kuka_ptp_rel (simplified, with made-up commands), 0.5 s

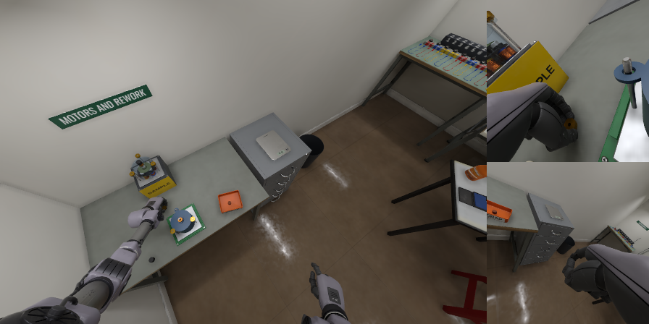R joints -44 -8 134 -2 -53 -7, 231 -251 246, 0 -1 -100, 100 0 0, 0, tips 32 78 94, 26 110 121, 5 41 64, -11 37 59, -27 36 54. L joints -2 25 47 38 -14 -7, 335 544 15, 0 0 -100, -94 -34 0, 16, tips 15 -31 124, 22 -62 126, 5 -62 125, -11 -40 61, -27 -38 56. Torso joints 702. Base. Camera 223 21 1019, 47 15 -87, 31 -95 0

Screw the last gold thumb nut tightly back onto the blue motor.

R: PTP_REL {A1 0.05, A2 0.02, A3 -0.01, A4 0.00, A5 -0.03, A6 0.02}
L: PTP_REL {A1 -4.31, A2 -0.62, A3 5.75, A4 -25.25, A5 -1.53, A6 31.20}
L: GRIP(1.2)
L: SET_ring({ring_x -0.1, ring_y -1.0, ring_z -2.8})
L: SET_little({little_x -0.1, little_y -1.0, little_z -3.5})
